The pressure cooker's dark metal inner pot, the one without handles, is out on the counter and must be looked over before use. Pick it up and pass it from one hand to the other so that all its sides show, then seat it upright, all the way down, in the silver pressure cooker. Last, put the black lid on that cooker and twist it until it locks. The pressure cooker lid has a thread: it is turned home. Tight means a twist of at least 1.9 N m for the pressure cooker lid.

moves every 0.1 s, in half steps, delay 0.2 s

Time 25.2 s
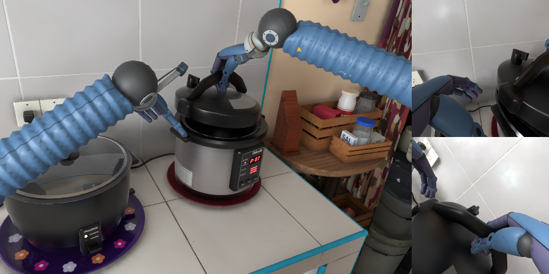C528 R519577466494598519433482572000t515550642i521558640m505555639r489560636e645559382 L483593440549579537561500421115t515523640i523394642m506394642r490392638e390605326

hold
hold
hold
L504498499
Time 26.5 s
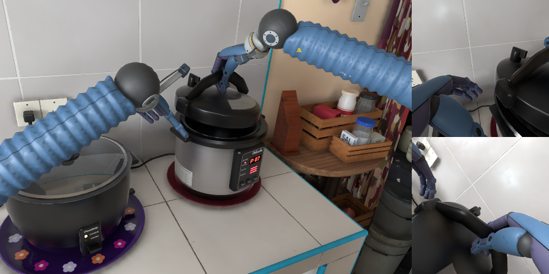C528 R520577466493598519433481572000t514550642i519558640m505555639r489558635e645559383 L484593441549579537561500421114t515523640i523394642m506394642r490393638e391606327

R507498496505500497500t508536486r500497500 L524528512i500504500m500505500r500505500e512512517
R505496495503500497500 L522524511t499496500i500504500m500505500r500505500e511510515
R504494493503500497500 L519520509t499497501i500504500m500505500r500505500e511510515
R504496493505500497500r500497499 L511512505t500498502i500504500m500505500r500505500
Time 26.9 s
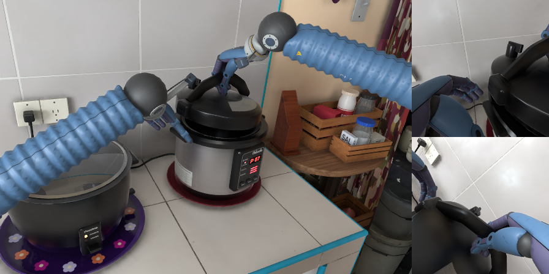C528 R521578466496598521433481572000t515549642i519558640m505554639r489557636e646559382 L488600444549579537561500421100t516515642i523399642m506401642r490399638e392608329

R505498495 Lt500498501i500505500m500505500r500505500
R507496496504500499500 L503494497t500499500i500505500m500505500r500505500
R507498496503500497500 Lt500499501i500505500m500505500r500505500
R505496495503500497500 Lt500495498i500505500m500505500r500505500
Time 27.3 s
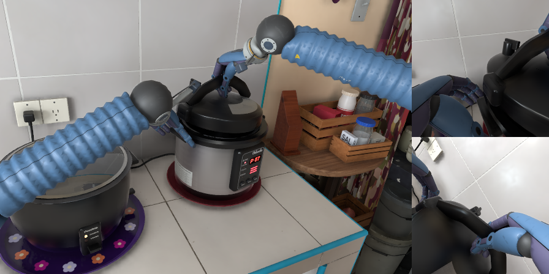C528 R521580466498597523432482571000t515549642i519558640m505554639r489556636e646559382 L490603446549579537561500421091t515512643i523404642m506408642r490406638e393609331

R503496495 Lt500495498i500505500m499500500r500505500
R503494495502500500500 Lt500494498i500505500m500499500r500505500
Lt500498501i500505500r500505500
Lr500505500
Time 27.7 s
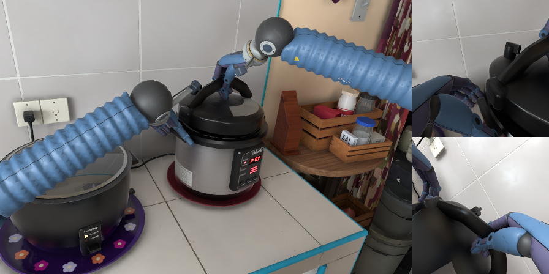C528 R522581466501597524432483571000t515549642i519558640m505554639r489556636e646558382 L490603445549579538561500421089t515513641i523407642m506410642r490412638e393609331

Li501505500r500505500
Li501505500r500505500
R503486497504500499500 Li501505500r500505500
R501484496505500497500t506536487i500474488r500496499 Lr500505500
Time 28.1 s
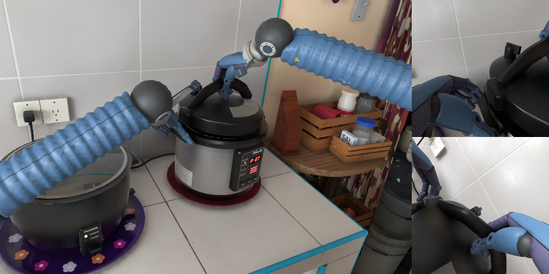C528 R522581466501597525432483571000t515549642i519558640m505554639r489556636e646558382 L490603445549579538561500421089t515513641i522409642m506409642r490419638e393609331

R499484496505500497500 Li500505500r500505500
R500486498505500497500 Lr499505500
R503488497 Lr499505500
R503490497502500500500r500495498 Lt500497501i501501500r500497500
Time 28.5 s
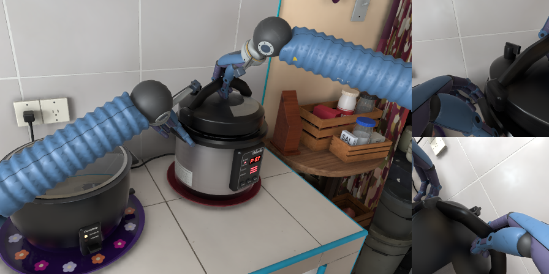C528 R522580466504596527431483571000t515550642i520557640m505554639r489556636e645557381 L490603445549579538561500421088t515513641i523409642m506409642r490425638e393609331

Lt500481505i500510500m500505499r500486500
Lt501464506i500520498m500510498
Lt501452505i499528497m500514498
Li499528496m500515497
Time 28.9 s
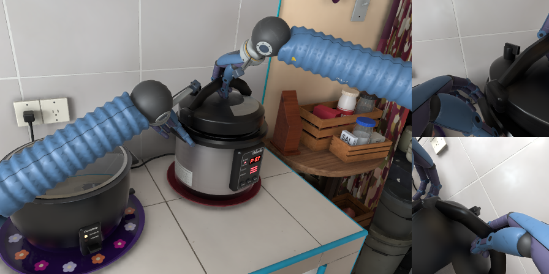C528 R522580466505596528431483570000t515550642i520557640m505554639r489556636e645557381 L490603445549579538561500421086t515511642i522409642m506409642r489423638e393609331

Lt500457503m499516497
R503494497502502500500t506535487 Lt500458503i500529496
R503498497502504500500 Lt500458503
R503500497500502502500
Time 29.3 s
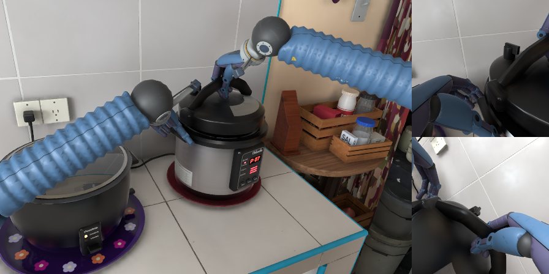C528 R522580466505596528431483570000t515550642i520557640m505554639r489556636e645557381 L490603445549579537561500421081t515506644i521409642m506409642r489415638e393609331

R505502497
R504506499e494506507
R503504497500504500500e491498502
R501498496500512500500
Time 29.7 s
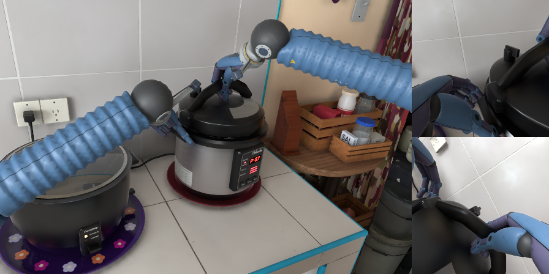C528 R522582466506596527432484571000t515550642i520557640m505554639r489556636e645557382 L490603445549579537561500421081t515506644i522409642m506409642r489415638e393609331

R499498496502520500500 Lt499459503
R497498495501528502500
R497498495500534502500r500494497
R497498497500538500500
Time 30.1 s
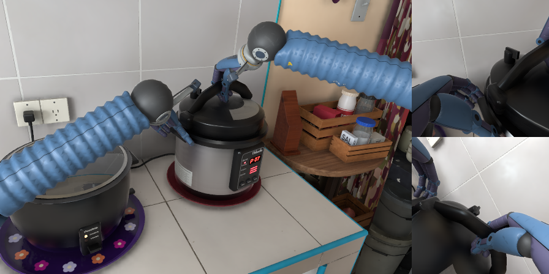C528 R522583465508596527438484577000t514550642i520557640m505555639r489558636e643555381 L490603445549579537561499421081t515506643i522409642m506409642r489415638e393609331

R497498497500540500500t508535487i499477489m501493497
R497498497500542500500r500491496
R497498497500544500500t508535487i497480490
R495498497500544500500i494485493e432478494
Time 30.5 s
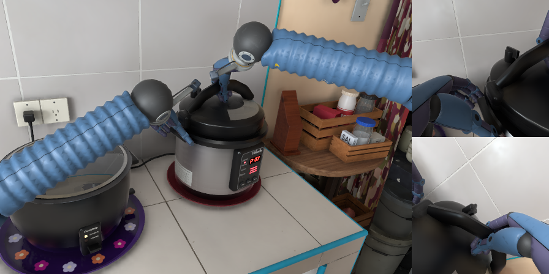C528 R521583465513596524459483589000t514550642i523555640m505555639r490562637e636549379 L490603445549579537561499421082t515506643i522409642m506409642r489415638e393609331

R494498499500544500500i494486494r498489495
R494498499500544500500t509534487i496485494
R496500499500544500500t510534487i497483493r498490497 Lt499460504m500517498
R496500499500544498500r498491497
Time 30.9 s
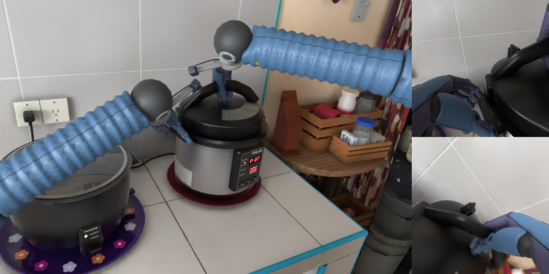C528 R520583464520596519487484598000t513551642i523552638m506556640r491565636e625544377 L490603445549579537561499421082t515506643i522409642m506409642r489415638e393609331

R494500499500542498500
R494502499500540500500i495484493r498490496
R496502499500538500500t510533487
R498502500500536500500t511533487m500491496
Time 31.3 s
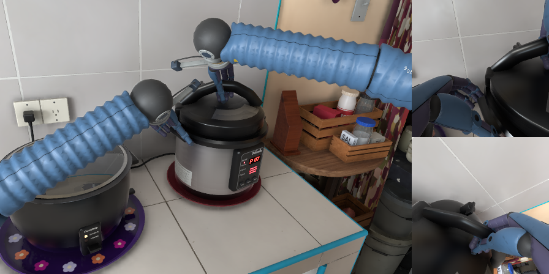C528 R518583464524596512515484598000t514551642i524552638m506556640r491567636e613542376 L490603445549579537561499421080t515504644i522409642m507408643r489415638e394609331

R500502502500534500500i496483492r498490497
R500502502500534498500
R500502500499530498500t512534487
R500502500498522500500r498490497 Lt500463503i499531496m499519497
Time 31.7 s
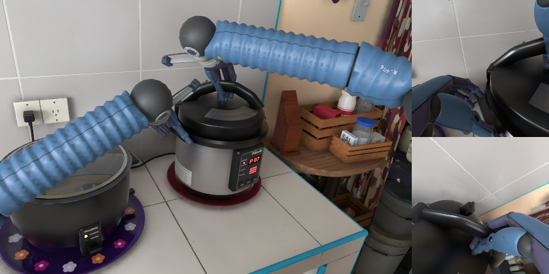C528 R517583464526596507536484592000t513551642i523552639m505556640r491567635e603543375 L490603445549579537561499421080t514504645i523409642m507408643r489415638e394609331

R502502500500516500500t513534487
R504502499500516498500t507537485i497483494m500492497r499498501 Lt502458501i498529496m499517497
R503504505499514498500
R503504503499512498500t506538485i497482493r500498501
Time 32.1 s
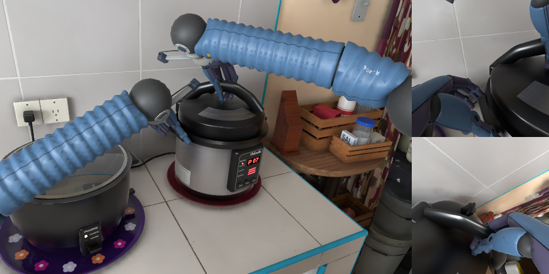C528 R516583464526596503549484586000t513550642i522553639m505556640r490565635e598544375 L490602445549579537561499421078t513499646i524407643m507406643r489415638e394609331

R503504503500514498500
R503504505499522498500
R503504505499526498500i497482492m501491496r500494498
R503504505500528498500
